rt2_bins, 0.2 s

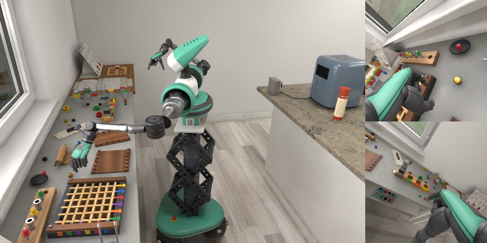R 319 -398 332, 1 1 -100, 98 17 1, 72, tips 15 -12 123, 15 105 124, 7 44 75, -10 40 66, -21 39 60. L 457 614 88, -1 1 -100, -36 -93 0, 24, tips 15 -20 124, 15 -75 126, 6 -43 73, -10 -40 63, -22 -40 56. Base. Camera -289 1728 962, 17 -88 -44, -98 -18 -1

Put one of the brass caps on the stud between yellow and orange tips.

0 128 128 128 128 128 128 65 128 128 128 128 128 128 128 128 128 128 128 128 128 128 128 157 118 126 128 128 81 189 128 128 128 128 128 128 128 128 128 128 128 129 128 129 129 128 128 128
